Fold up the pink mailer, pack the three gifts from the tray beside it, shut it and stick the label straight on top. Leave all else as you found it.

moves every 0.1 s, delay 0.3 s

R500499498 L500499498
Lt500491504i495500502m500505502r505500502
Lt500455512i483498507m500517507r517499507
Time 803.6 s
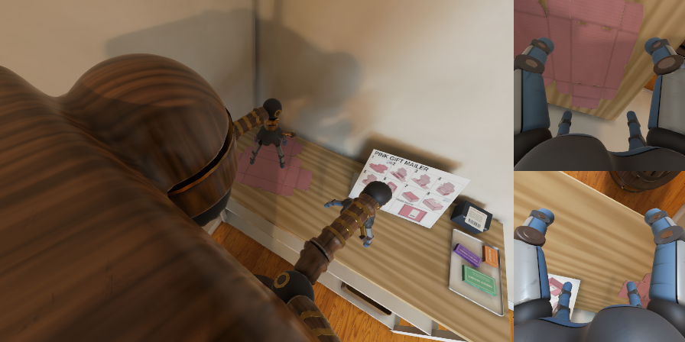C555 R596717323500600500441500581195t500390679i609500679m500609679r391500679e520652252 L514707418500600500559500419195t500610679i610500679m500390679r390500679e433643353 E554555

Lt500417508i445496512m499555512r555498512
Lt500392487i433495509m499567509r567497509
Lt500408472i437497502m499563502r563497502
Li464498498m500536498r536498498
Lt500480487i485499499m500515499r515499499
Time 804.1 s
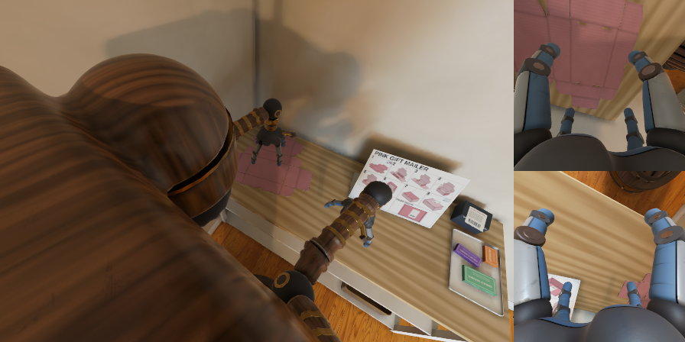C555 R597717323500600500441500581195t500390679i609500679m500609679r391500679e520652252 L514707418500600500559500419139t500567691i592498686m500408686r408499686e433643353 E554555

Lt500489491
Lt500495495i499500500m500502500
Rt500509504i495500502m500495502r505500502 Lt500495496m500502499
Rt500544512i477502509m500477509r523501509 Lt500496496m500502500
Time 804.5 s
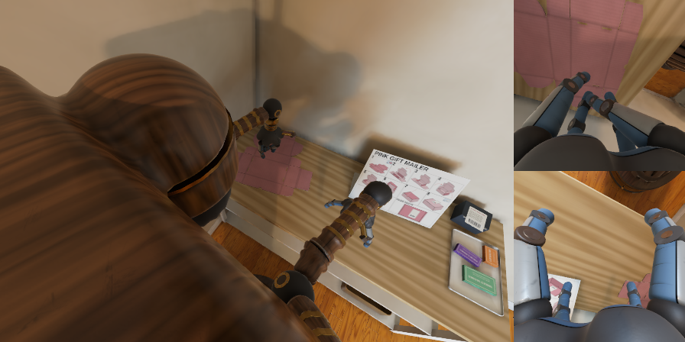C555 R597717323500600500441500581195t500390679i609500679m500609679r391500679e520652252 L514707418500600500559500419000t500477664i533495689m499467689r467496689e433643353 E554555

Rt500583508i450504512m499450512r550502512 Lt500496497m500502499
Rt500608487i440505509m499440510r560503510 Lt500496496m500503499
Rt500592472i444503503m499444503r556503503 Lm500501500
Ri466502499m500466499r534502499 Lt500496496m500502500
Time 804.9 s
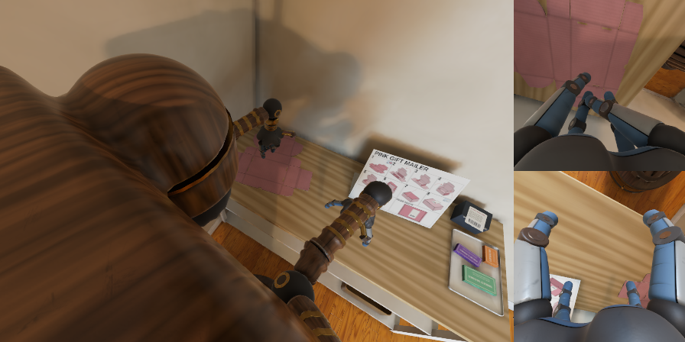C555 R597717323500600500441500581180t500404685i604500682m500604682r396500682e520652252 L514707418500600500559500419000t500474663i531495689m499465690r468496690e433643353 E554555

Rt500520487i484501499 Lt500498498
Rt500508493i492500499m500492499r508500499 Lt500498499
Rt500507494 Lt500499499m500504499
R500499499t500503498
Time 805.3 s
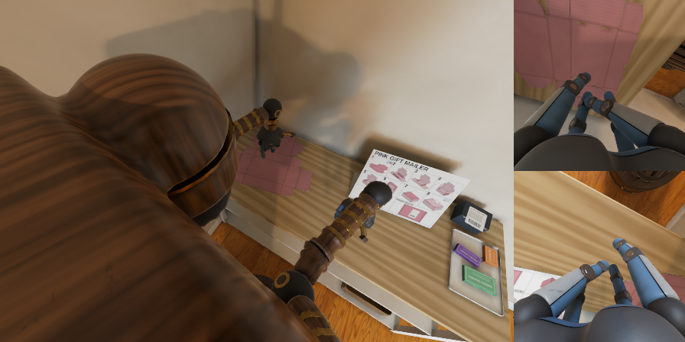C555 R597717323500600500441500581000t500522665i538505690m499538691r462504691e520652252 L514707418500600500559500419000t500474662i532495689m499463691r468496690e433643353 E554555

R500498501501500500500m500498499 Lt500497497m500503499
R501496504502501500500t500504496m500496499 Lt500499499m500502499
R503493506502501499500m500498499e504498504 Lm500503499
R504491509503501499500t500503497m500497499e507498504
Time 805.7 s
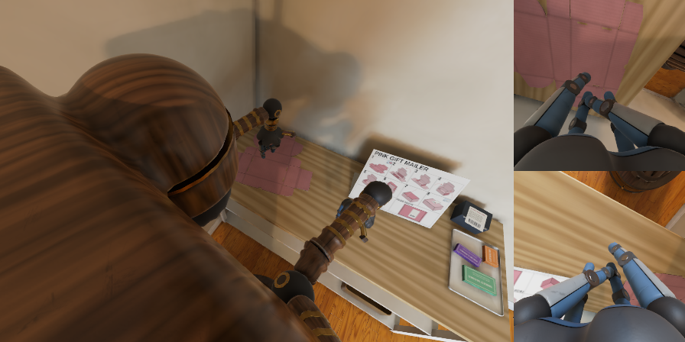C555 R597717323500600500441500581000t500526662i533505690m499536691r467504690e520652252 L514707418500600500559500419000t500474662i532495689m499465691r468496690e433643353 E554555

R506489512504502499500t500502498e508498505
R507486515505502499500t500501499e508497507
R508484517505503499500m500498500e509496507
R509481520506503498500m500498500e511496507 L499498499
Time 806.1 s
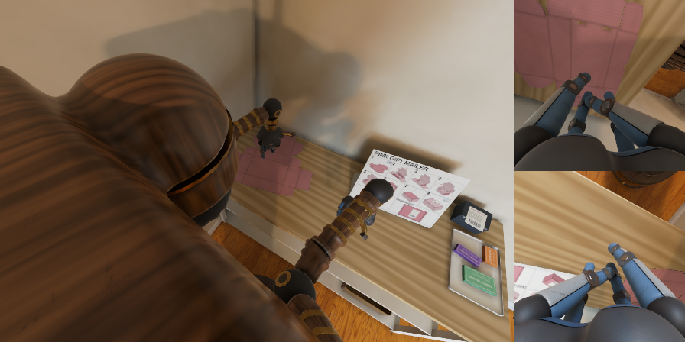C555 R598715327501600503442498582000t500527661i532505690m499535690r468504690e521651253 L514707418500600500559500419000t500474662i532495689m499465690r468496690e433643353 E554555

R509478523507503498500e511496507
R510476524508503498500t500501499m500496499e513496508
R512474525509504498500e514495508
R513472526509504498500e516495509
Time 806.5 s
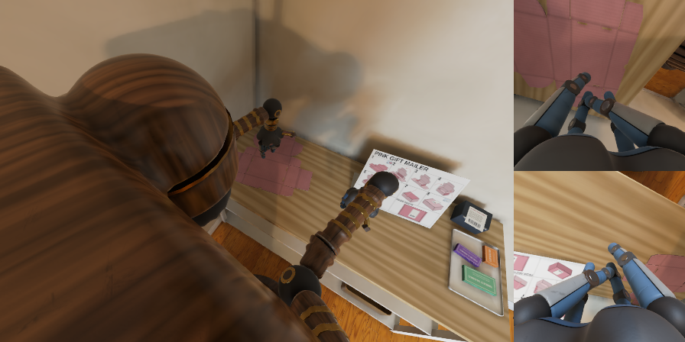C555 R602708335503599510446493584000t500526662i532505690m499536690r468504690e525650255 L514707418500600500559500419000t500474662i532495689m499465690r468496690e433643353 E554555

R513469527509504498500e517495509
R513467528510504498500e518495508
R513465528511504499500t500501499e519495507
R513465527511504499500e521495507
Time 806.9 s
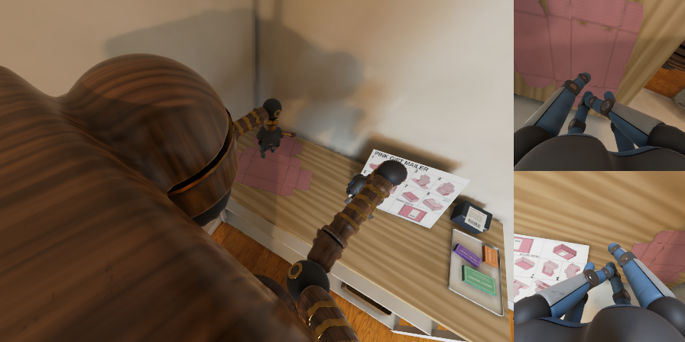C555 R608695349508597522451484586000t500526662i532505690m499534690r468504690e533648260 L514707418500600500559500419000t500474662i532495689m499465690r468496690e433643353 E554555

R512464526510504499500e522495507
R511463526510504499500t500502499e522494506
R511462525511504499500e523494505
R511462524511503499500e524494504
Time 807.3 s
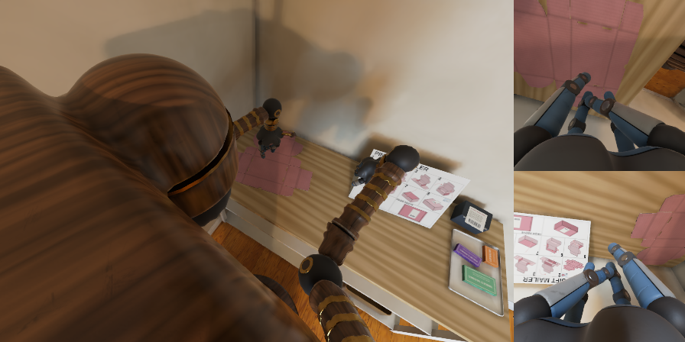C555 R614680363511593536456473585000t500526662i532505690m499534690r468504690e541646262 L514707418500600500559500419000t500474662i532495689m499465690r468496690e433643353 E554555

R510464522510503500500t500504496e526494504
R508465520510503500500t500503497e526494503
R507467518509503500500t500503497e526495501
R506469517509503501500e527495500
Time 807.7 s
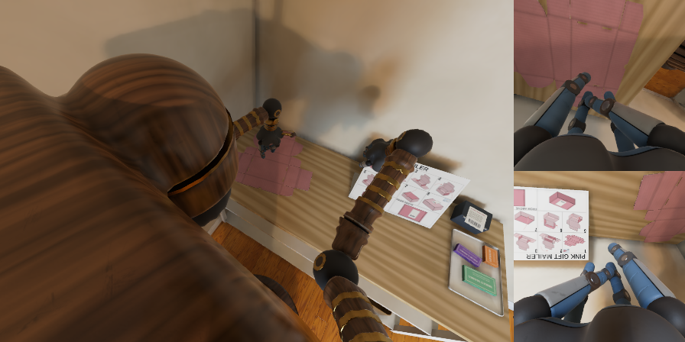C555 R619664375515587548460461583000t500526662i532505690m499534690r468504690e552643264 L514707418500600500559500419000t500474662i532495689m499465690r468496690e432643353 E554555

R505473515508502502500t500502498m500498500e528494499
R504476513507502502500e528494498
R503479511507502502500t500501499m500497499e528495497
R502483509506502502500t500501499e527495495
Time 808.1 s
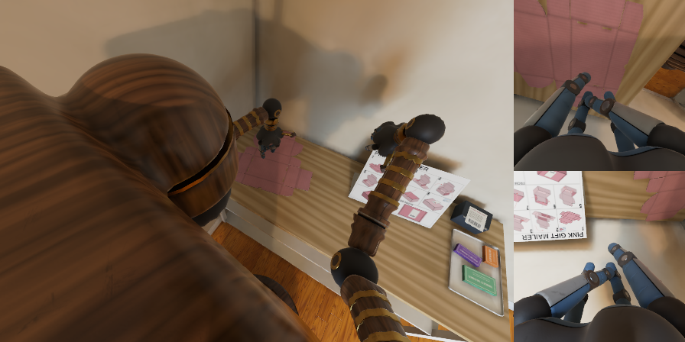C555 R622651383517581556464452580000t500527661i532505690m499535690r468504690e560642264 L514707418500600500559500419000t500474662i532495689m499465690r468496690e432643353 E554555

R501487507505501503500t500501499m500497499e527495495
R501491504504501504500e527495494
R501496502503502504500e527495492
R501500501502502504500t500501499e526495491
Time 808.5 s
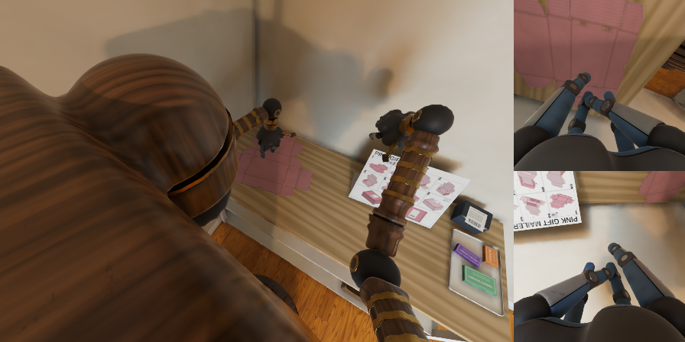C555 R623642390517576563469444577000t500526662i532505690m499534690r468504690e575640262 L514707418500600500559500419000t500474662i532495689m499465690r468496690e432643353 E554555

R500504499502501504500e525496490
R501507497501501504500e524496490
R501511495500502505500e523495490
R502514493499502505500e523496489
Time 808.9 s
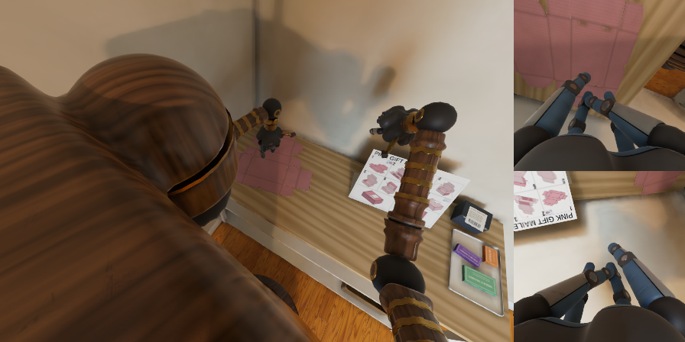C555 R623641391515575565475440576000t500526662i532505690m499535690r468504690e586638257 L514707418500600500559500419000t500474662i532495689m499465690r468496690e432642353 E554555

R502516491499502505500e522496489
R502519490498503505500e520496488
R502521489497503505500e519495489
R503521487497503505500e518496489
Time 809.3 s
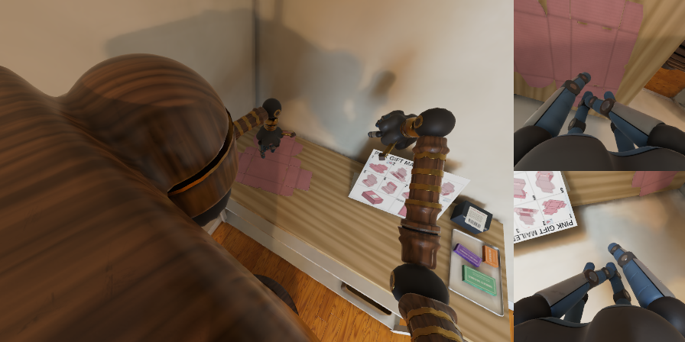C555 R624647390513576564481439577000t500526662i532505690m499535690r468504690e595638251 L514706418500600500559500419000t500474662i532495689m499465690r468496690e432642353 E554555

R504522486497503505500e516497489
R504522486497503505500e515496489
R503522486497503505500e514496490
R503521485497503505500e513496490
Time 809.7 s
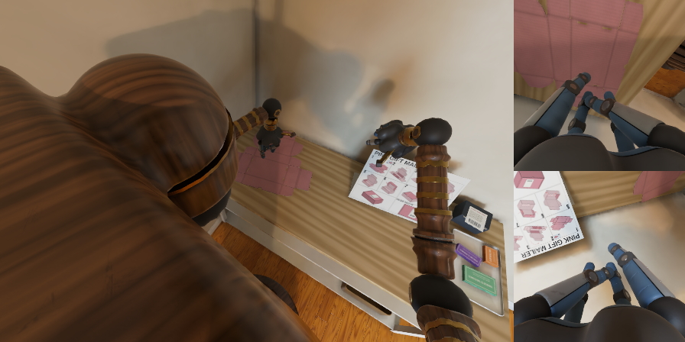C555 R625657385511579560490441580000t500526662i532505690m499535690r468504690e603637245 L514706418500600500559500419000t500474662i532495689m499465690r468496690e432643353 E554555

R503521485497503505500e511497491
R503519485497502504500e510497493
R502517486497502503500e509497494
R503515487497503503500e508497495
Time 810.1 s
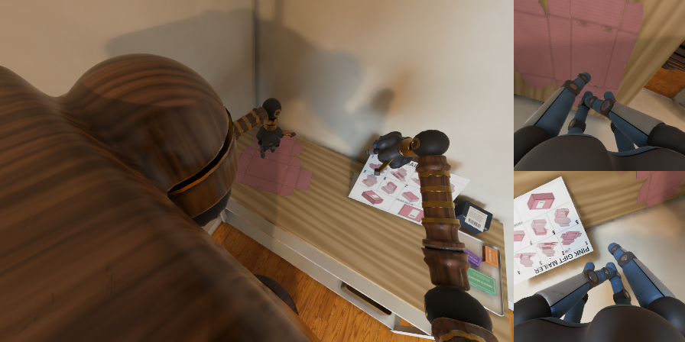C555 R626667380508583556498444583000t500526662i532505690m499535690r468504690e608637239 L514707418500600500559500419000t500474662i532495689m499465690r468496690e432643353 E554555

R502514488497502503500e506497496
R501512490498501503500e505497497
R502508492499502502500e504497498
R501506493499502501500e503497500
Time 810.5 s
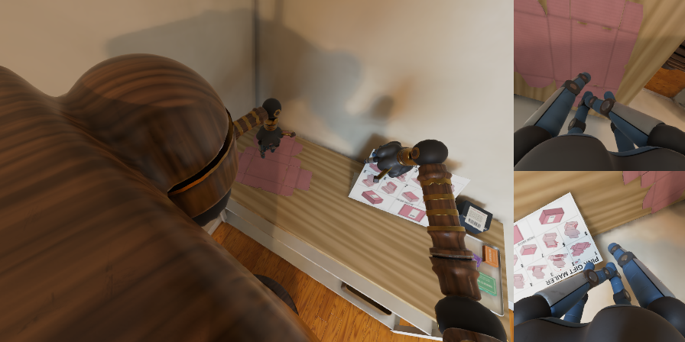C555 R627674375506585552504447585000t500526662i532505690m499535690r468504690e611637236 L514706418500600500559500419000t500474662i532495689m499465690r468496690e432643353 E554555

R500504494499501501500
hold
hold
hold
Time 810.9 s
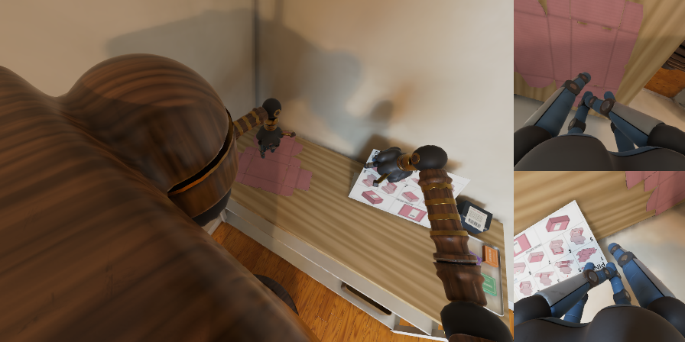C555 R628679372505586550508450586000t500526662i532505690m499535690r468504690e612637233 L514707418500600500559500419000t500474662i532495689m499465690r468496690e432643353 E554555

hold
hold
R500498497
hold
R499499497
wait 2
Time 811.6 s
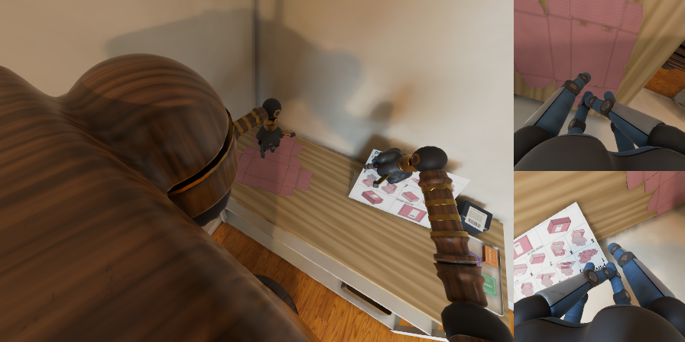C555 R628680371505587550508450586000t500526662i532505690m499535690r468504690e613637233 L514707418500600500559500419000t500474662i532495689m499465690r468496690e432643353 E554555

L506494504503507501500
L512489509505515501500
L514488511505518501500
L514488511505517501500
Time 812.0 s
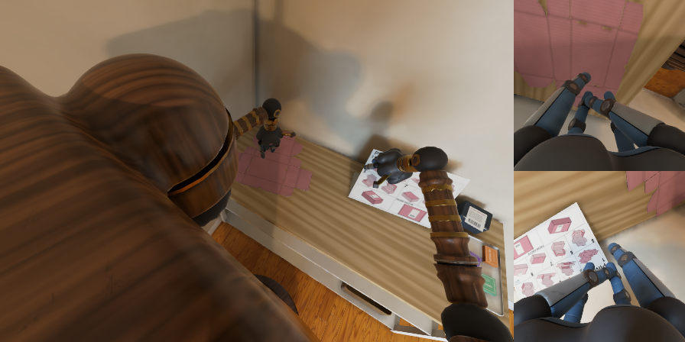C555 R628680371505587550508450586000t500526662i532505690m499535690r468504690e612638233 L514707418500600500559500419000t500474662i532495689m499465690r468496690e432643353 E554555

L514488511506517502500e505484518
L514488510506518502500e505483517
L513487510506518501500e505485515
L513487511506517501500e505486514
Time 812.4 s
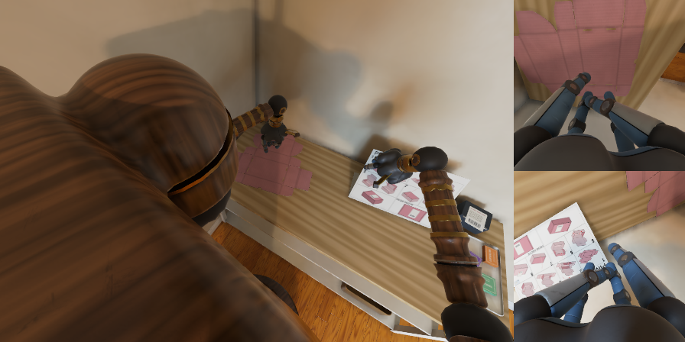C555 R628680371505587550508450586000t500526662i532505690m499535690r468504690e612638233 L520702424499600508534508406000t500474662i532495689m499465690r468496690e434635361 E554555

L513488510505517501500e506486514
L513488511505517501500e506486513
L513488511506517501500e506486512
L514488511506517501500
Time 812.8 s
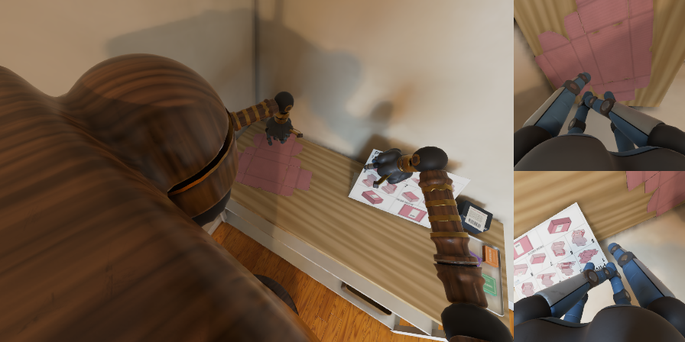C555 R628679371505587550508450586000t500526662i532505690m499535690r468504690e612638233 L526696430500599517508517402000t500474662i532495689m499465690r468496690e435629367 E554555

L513487511506517501500
L513488510505517501500
L513488510506517501500
L513488511506518501500
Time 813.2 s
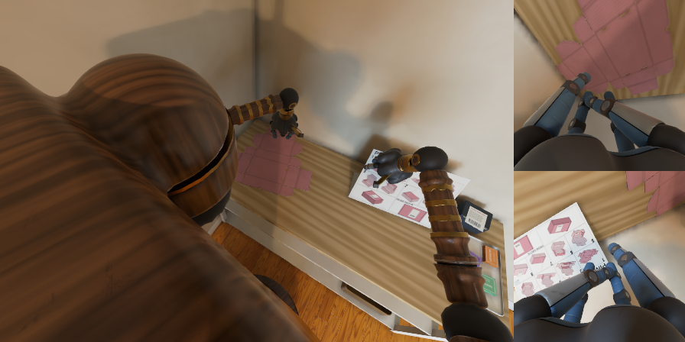C555 R628679371505587550508450586000t500526662i532505690m499535690r468504690e612638233 L532692436503597525481525405000t500474662i532495689m499465690r468496690e437623372 E554555

L513488511506518501500e505484511
L513487511505517501500
L513487511505517501500
L513488510506517501500
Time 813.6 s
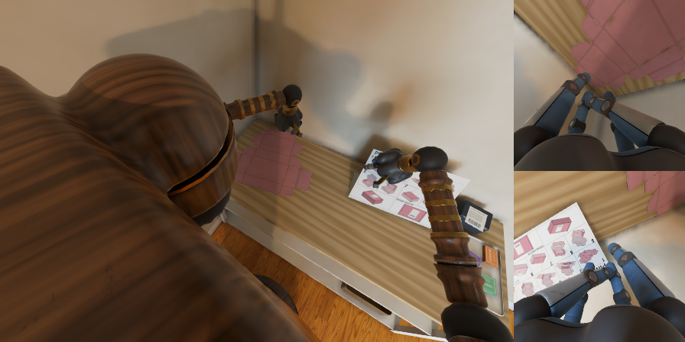C555 R628679371505587550508450586000t500526662i532505690m499535690r468504690e612638233 L538688441508595530459531414000t500474662i532495689m499465690r468496690e438619374 E554555

L513488511506517501500
L512488511506517501500
L512488511506517501500e505486508
L512488510505516501500
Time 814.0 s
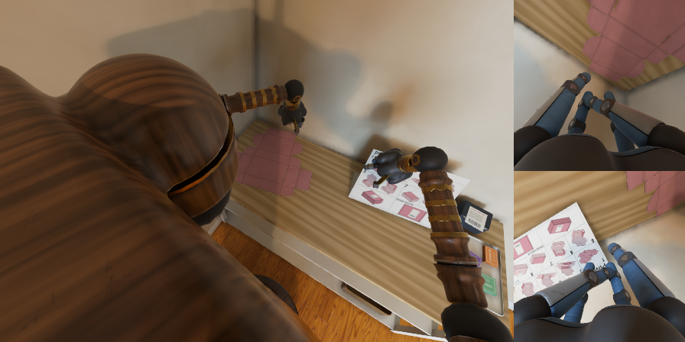C555 R628680371505587550508450586000t500526662i532505690m499535690r468504690e612638233 L544683446514593535438536431000t500474662i532495689m499465690r468496690e439613378 E554555

L508492505503510501500
hold
hold
L499498498
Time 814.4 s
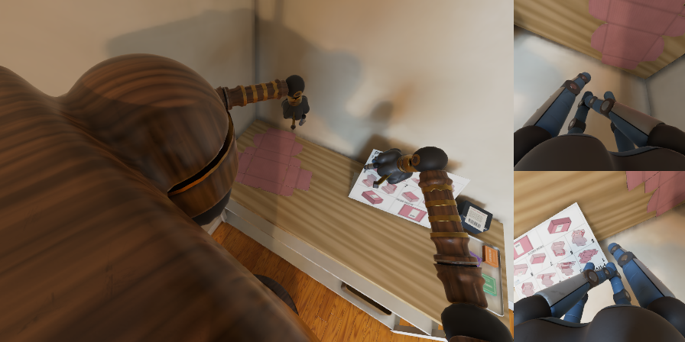C555 R628680371505587550508450586000t500526662i532505690m499535690r468504690e612638233 L551678453522590538421539454000t500474662i532495689m499465690r468496690e440606381 E554555

hold
hold
hold
L499498497
